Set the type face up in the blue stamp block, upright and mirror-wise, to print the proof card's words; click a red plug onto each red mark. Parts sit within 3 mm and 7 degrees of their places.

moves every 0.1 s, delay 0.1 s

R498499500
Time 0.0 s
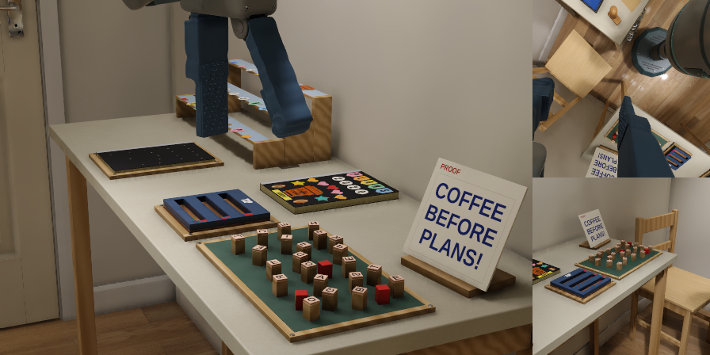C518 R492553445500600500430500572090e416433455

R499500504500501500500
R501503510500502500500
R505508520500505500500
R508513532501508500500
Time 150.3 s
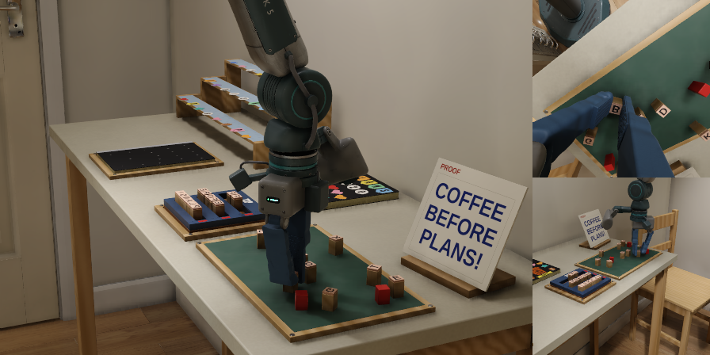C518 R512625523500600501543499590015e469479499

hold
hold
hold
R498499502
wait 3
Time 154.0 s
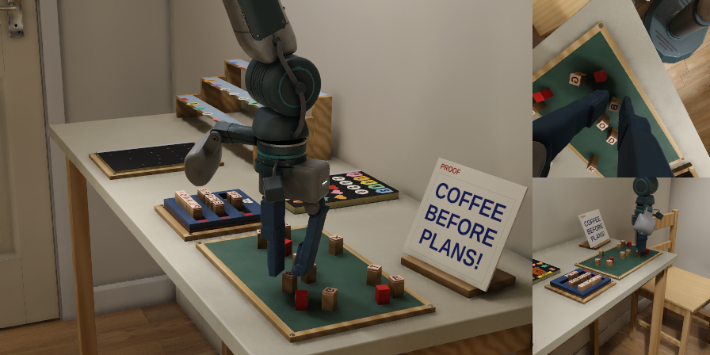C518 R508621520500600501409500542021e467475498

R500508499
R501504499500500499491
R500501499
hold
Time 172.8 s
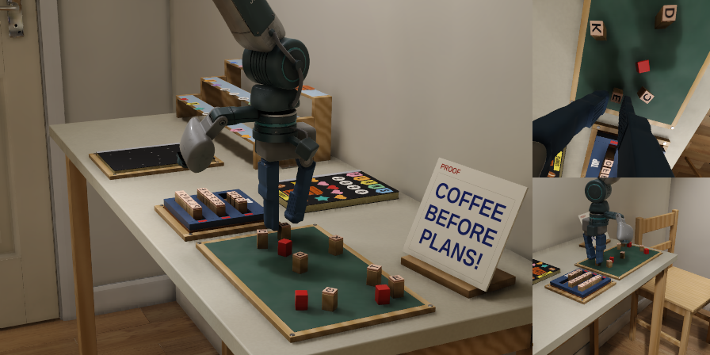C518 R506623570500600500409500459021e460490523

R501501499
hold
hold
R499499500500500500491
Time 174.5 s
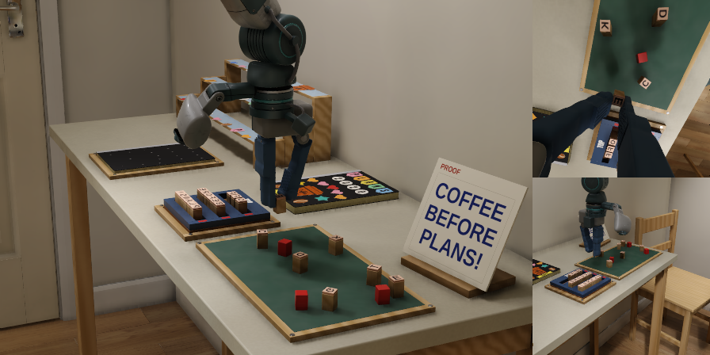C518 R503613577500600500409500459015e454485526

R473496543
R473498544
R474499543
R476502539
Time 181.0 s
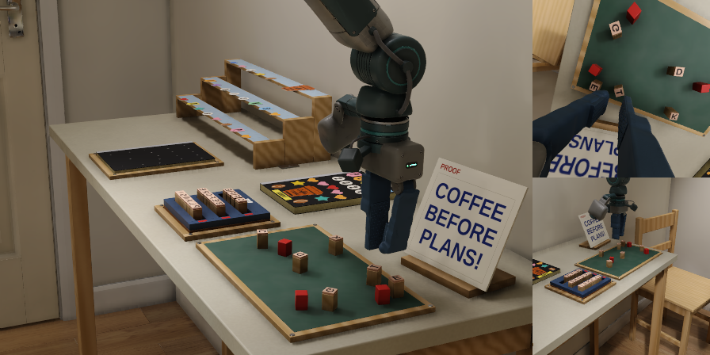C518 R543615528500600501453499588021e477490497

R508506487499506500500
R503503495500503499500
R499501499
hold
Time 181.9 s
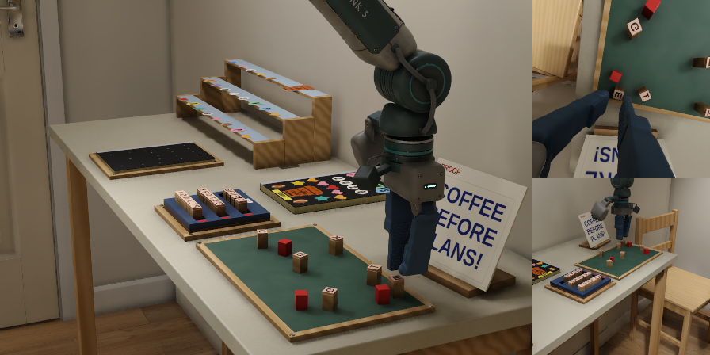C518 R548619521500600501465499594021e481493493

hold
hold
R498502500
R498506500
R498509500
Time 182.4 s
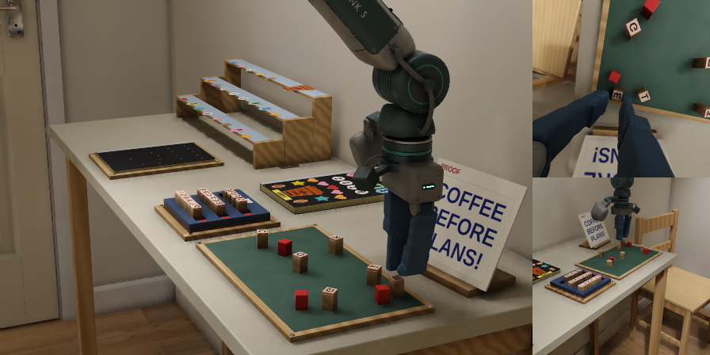C518 R548620521500600501465499594021e481494493

R499509500
R499507499
R499505498500500500491
hold
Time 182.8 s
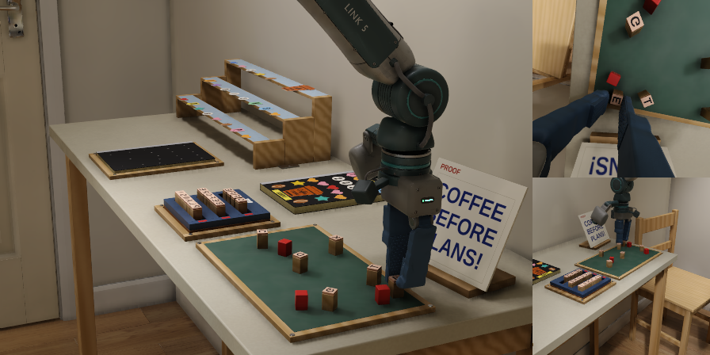C518 R548624521500600501465499594021e482497494

hold
hold
hold
R499498500500499499496
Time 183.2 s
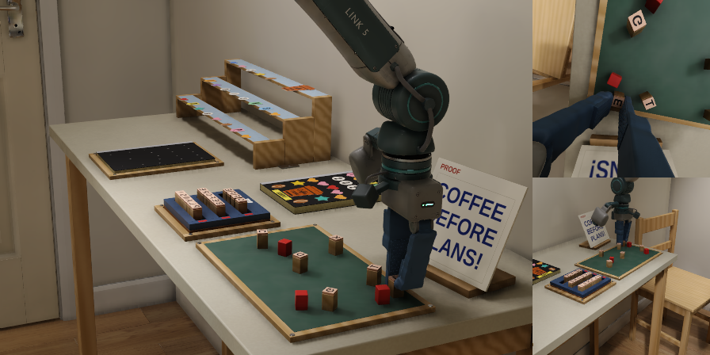C518 R548625521500600501465499594015e482497494

R499495500
R499483500500500500500
R498473501
R495475505500498500500
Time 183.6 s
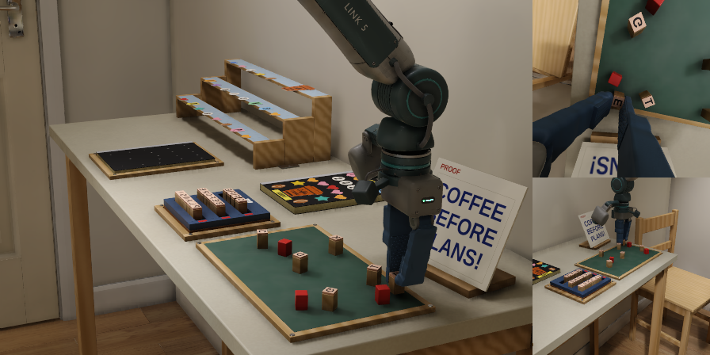C518 R548622521500600501464500593015e481495493

R490483511499494500500
R484488522499489500500
R476490532500484500500
R470492540500480500500
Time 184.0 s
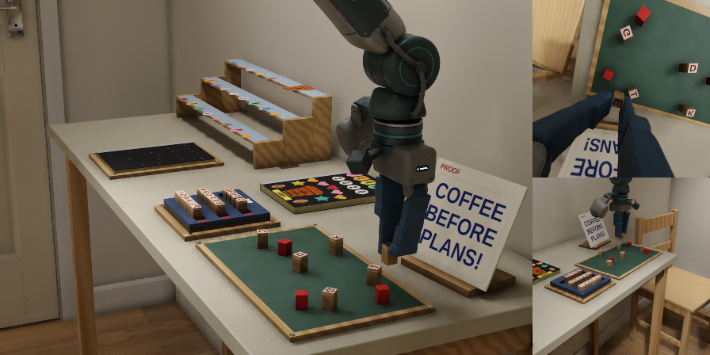C518 R544614526500600500456500590015e477489496

R467495545500478501500
R466497547500477501500
R465498547501477500500
R465498547501476500500
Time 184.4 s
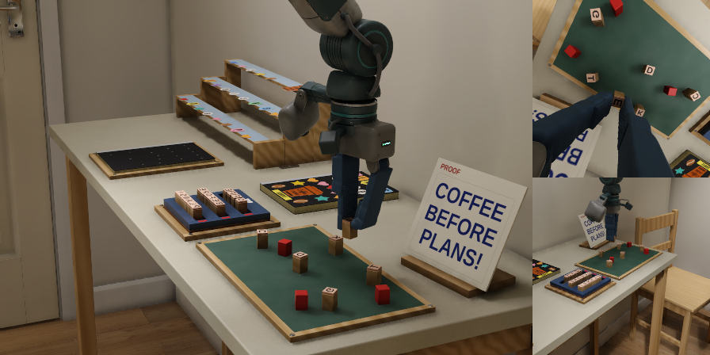C518 R529612548500600500426500567015e468485509

R466498547500476500500
R466499547500477500500
R466499547501477501500
R466499546501477501500
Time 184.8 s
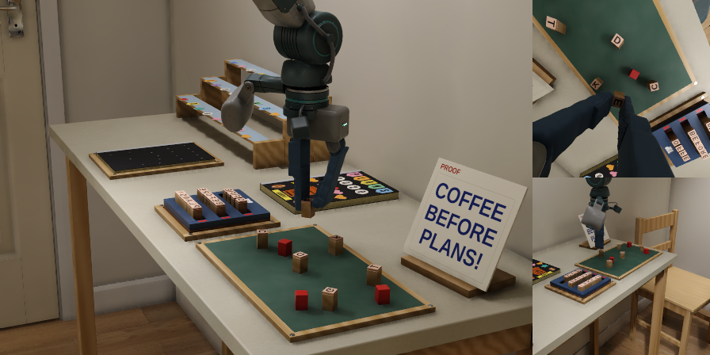C518 R516612566501600500409501541015e461486518

R466499546500477500500
R466498547500476500500
R466499546501476500500
R466499546501477500500
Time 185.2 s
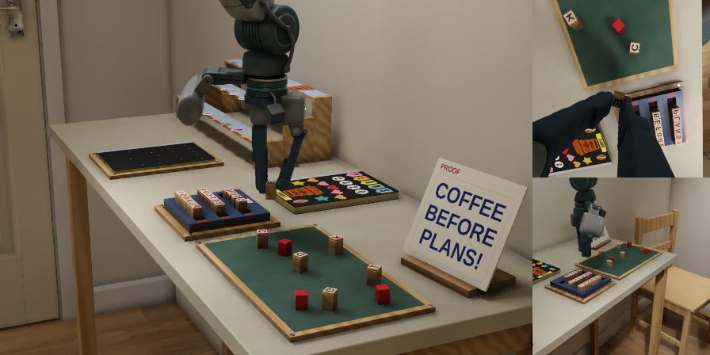C518 R499612589500600499400500501015e450490532

R467499545501477501500
R470502541500479501500
R475505535501482500500
R482507524501488500500
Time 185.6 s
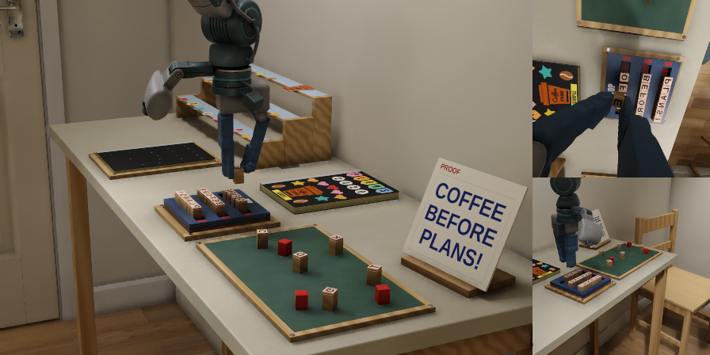C518 R486612606500600499404500471015e444496539

R489506514501493500500
R495504505
R498501500501499500500
hold
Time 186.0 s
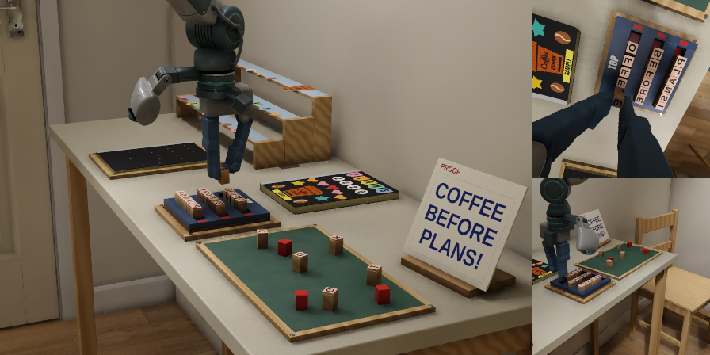C518 R481616614500600500409500459015e441501543

hold
hold
R500499499
hold
R500500498
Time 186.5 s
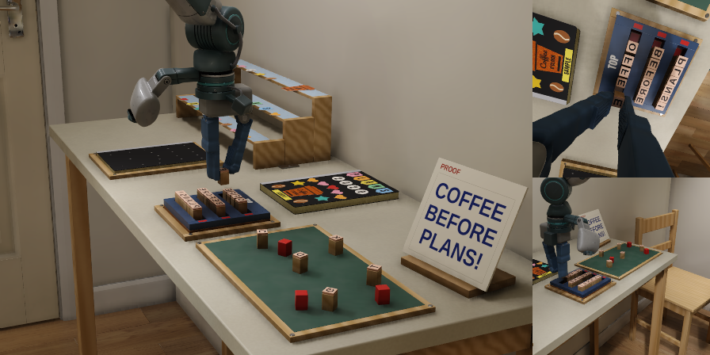C518 R481616614500600501409500459015e441501543

R501502497
R501503497
R500504498
R499504499
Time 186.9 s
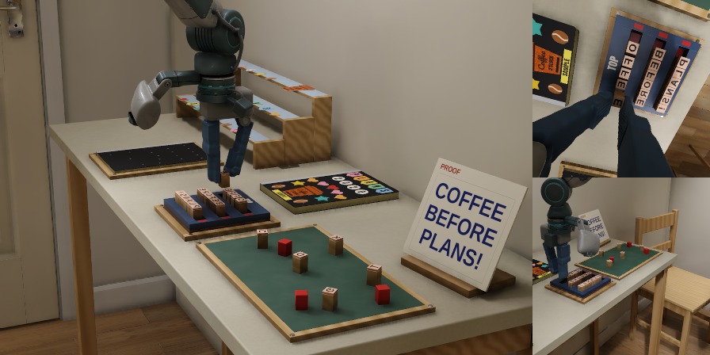C518 R481617614500600501409500459015e442502543

R499504499
R500504498
R500504498
R500504498
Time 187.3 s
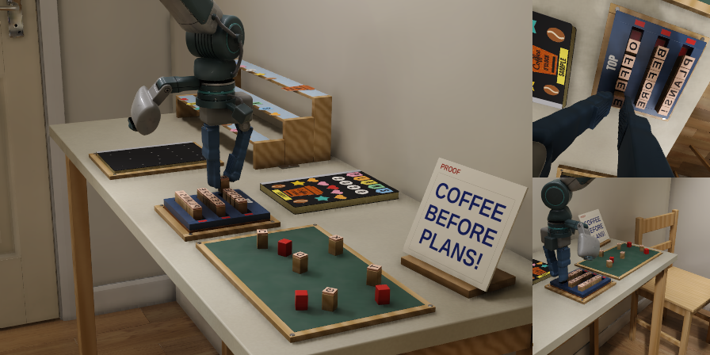C518 R481620614500600500409500459015e442504544

R500504499
R500504499
R499503498
R500501498
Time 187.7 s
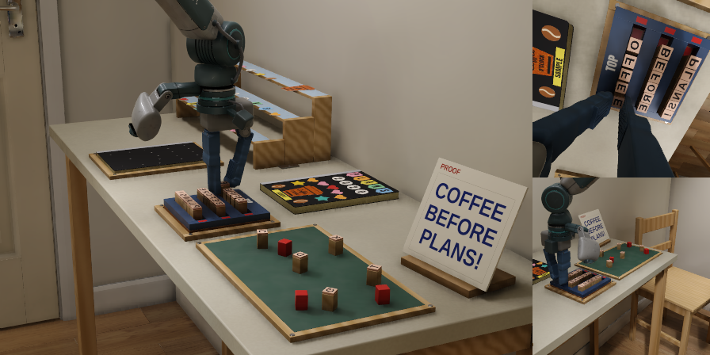C518 R481622614500600500409500459015e442505544

hold
R500499499
hold
R499498499500500500510
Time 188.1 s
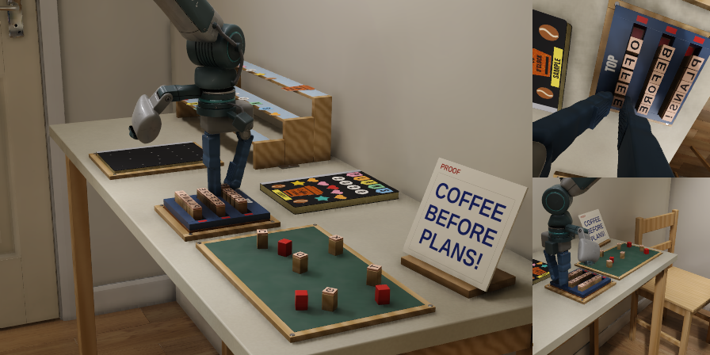C518 R481623614500600500409500459015e442506544

R499498498500500500506
hold
hold
R500498499
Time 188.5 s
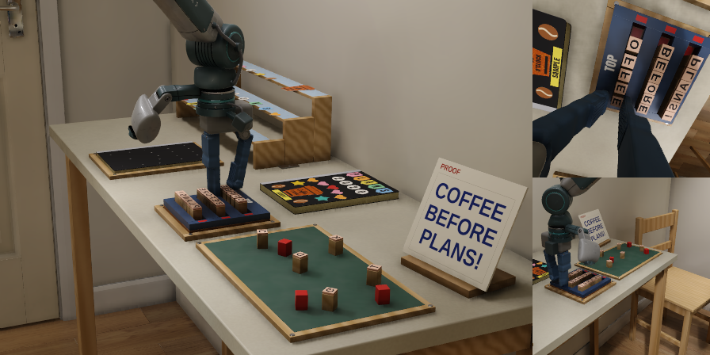C518 R481623614500600500409500459021e442506544

R500497499
R499494498
R499487498
R500482497
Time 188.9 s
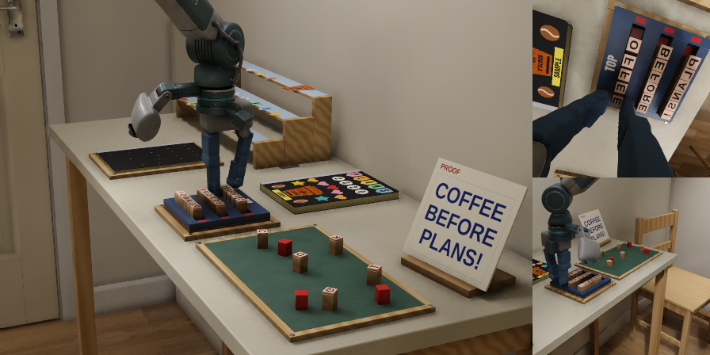C518 R481621614500600500409500459021e442505544

R502483491500501500500
R505487482500503500500
R510488470500506500500
R514489458500508500500
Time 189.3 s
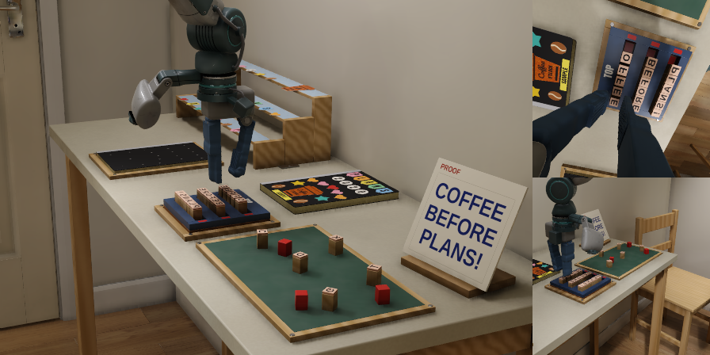C518 R482615609500600500408501462021e442498541

R517492448500509500500
R518496443500510500500
R519500442499511500500
R518503444499511501500
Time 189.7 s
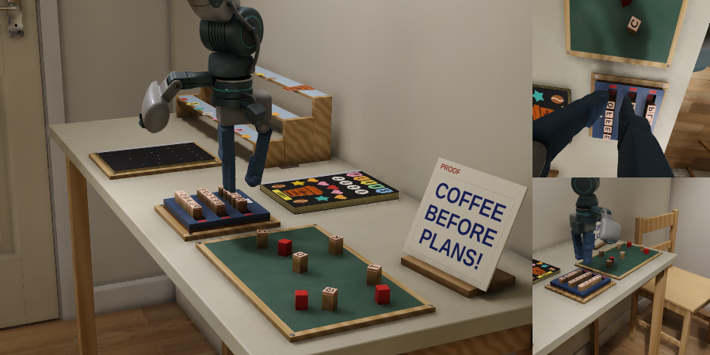C518 R490613586501600501403501475021e447485531

R516507449499509501500
R513508457499508500500
R509508471500505499500
R505506483500503499500
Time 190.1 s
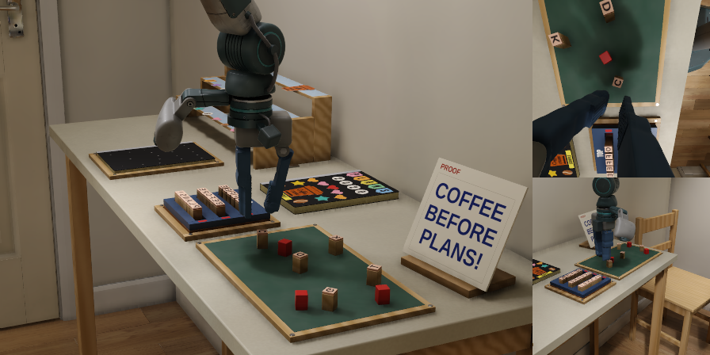C518 R498617565500600501401500489021e455480521

R501503493
R500501498
hold
hold
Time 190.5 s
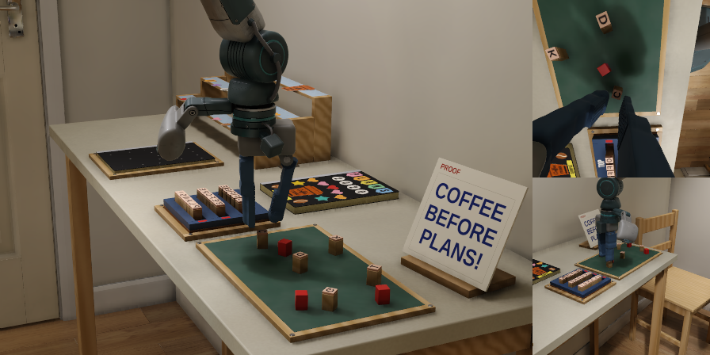C518 R498619563501600500400501490021e456481520

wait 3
R500499499
hold
hold
R499502499
R499506499
R499509499
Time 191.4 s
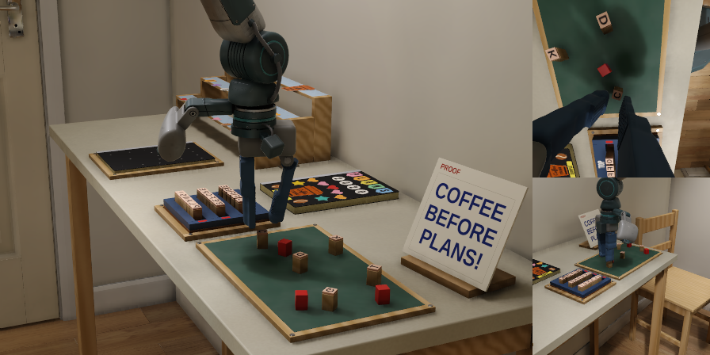C518 R498619563501600500400501490021e456481520

R500510499
R501508499
R502505500500500500491
hold
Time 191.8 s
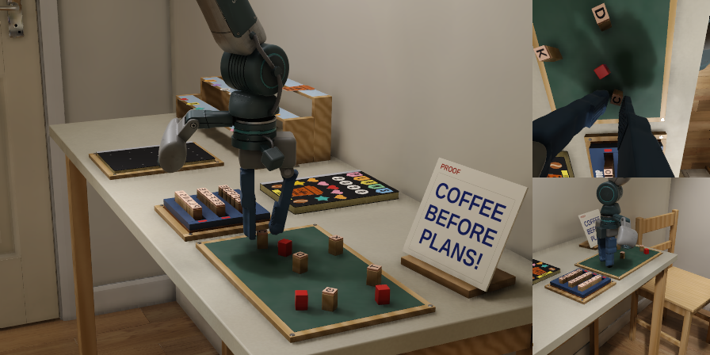C518 R499624563500600500400501490021e458485522

hold
hold
hold
hold
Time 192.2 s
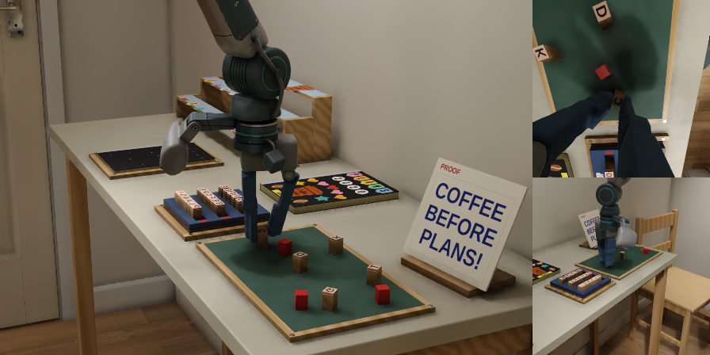C518 R499624563500600500400500490015e458485522

R499496499500500500497
R499484499500500500497
R500473500500501500500
R499474501500505500500
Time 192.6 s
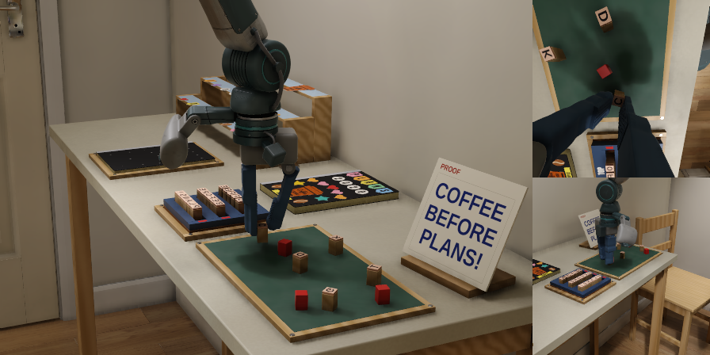C518 R499620563501600500400501490015e457483521

R499483503500511500500
R499489507500521500500
R499490510500530500500
R498493512500538500500
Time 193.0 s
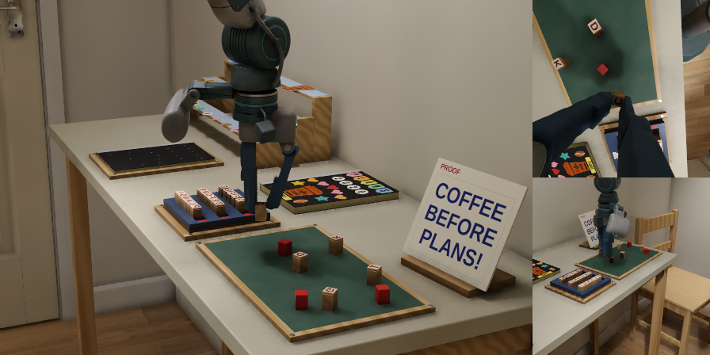C518 R499613566500600500402500521015e454478520

R498496513500543500500
R498498515501545500500
R498499515501546500500
R498499514501546500500
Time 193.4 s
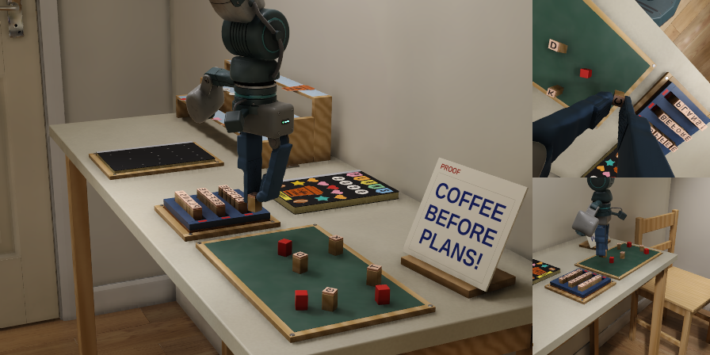C518 R498612573500600500437500578015e453481523

R498498514500545499500
R497498514500545499500
R498499515501546500500
R498499514501546500500
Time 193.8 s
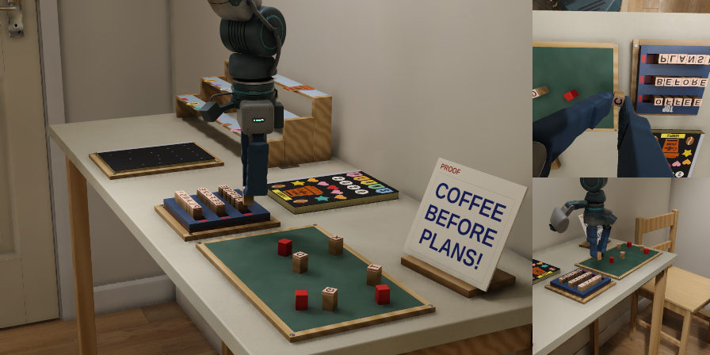C518 R497612579500600500493500600015e452482525

R498498514500546500500
R498498514500546499500
R498500514500545499500
R498502513500541500500
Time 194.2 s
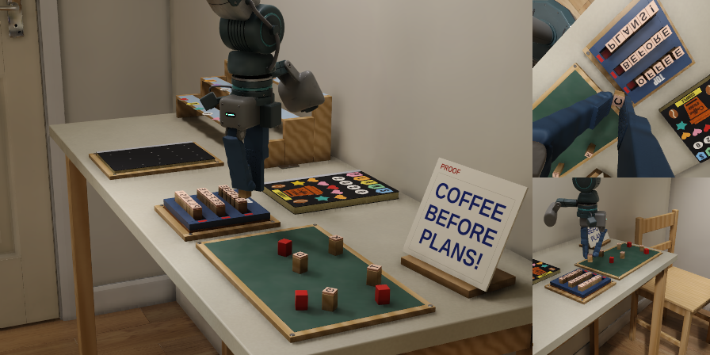C518 R497612586501600500566500575015e451486529

R499505511500535500500
R499507507501525500500
R499506503501515500500
R499503501500507500500
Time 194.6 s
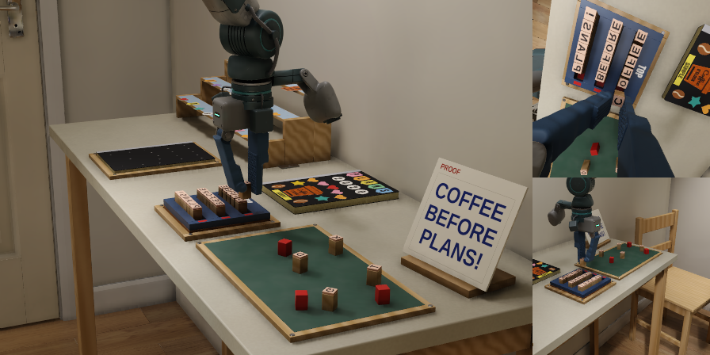C518 R496615590500600500589500545015e451490531

R499502500
hold
hold
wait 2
R500499499
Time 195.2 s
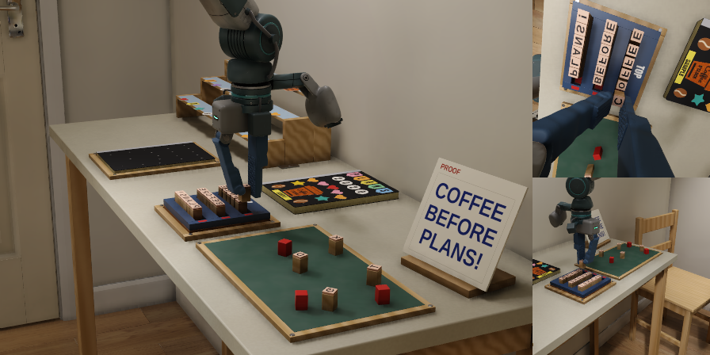C518 R496616590500600500591500542015e451491532

R500501498500501500500
R500503498
R500504499
R500504499
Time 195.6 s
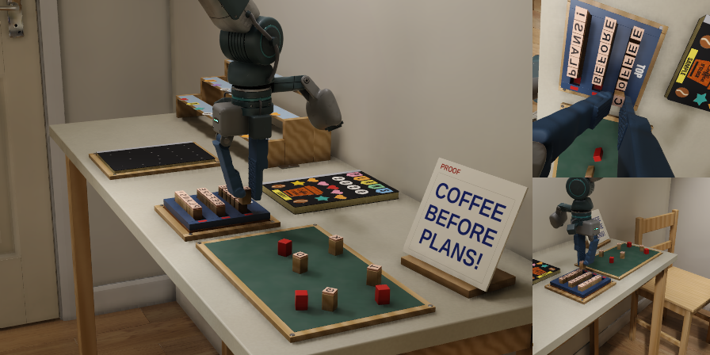C518 R496617590500600500591500541015e451492532

R500504499
R500504499
R499504499
R499505499
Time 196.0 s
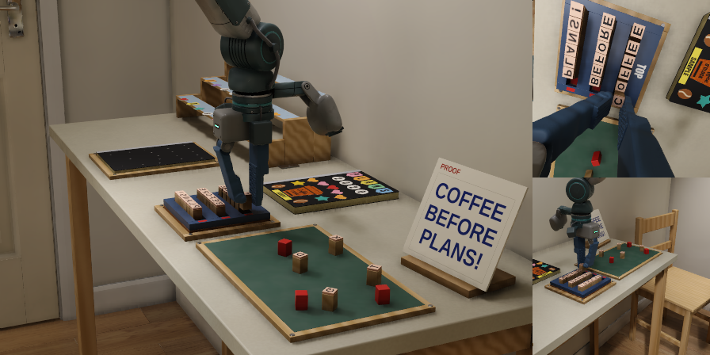C518 R497620590500600500591500541015e452494532

R499505499
R500504499
R500504499
R499502500
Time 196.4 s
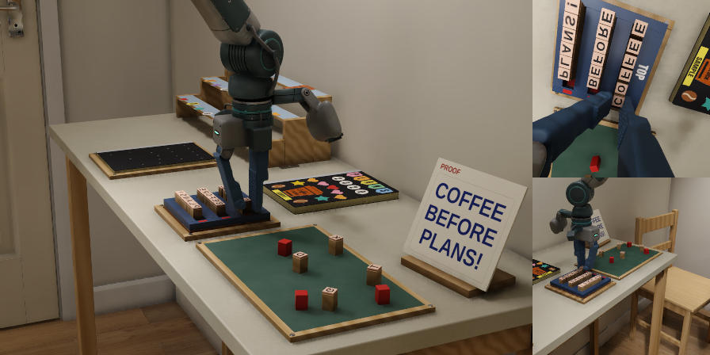C518 R497622590500600500591500541015e452495533

R498500502
R497499504
R497499504
R497499504
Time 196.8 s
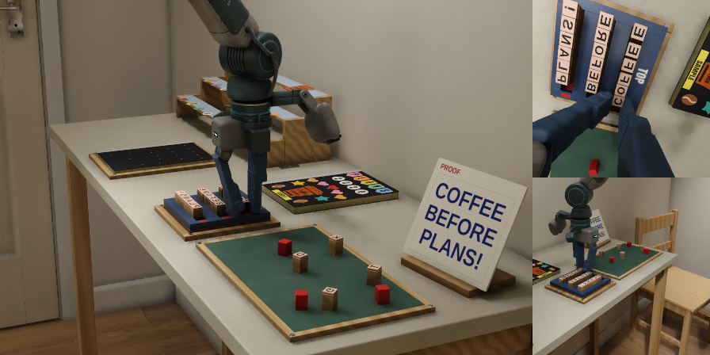C518 R496623591500600500591500541015e452496534

R497498504
R497498503
hold
R499499500
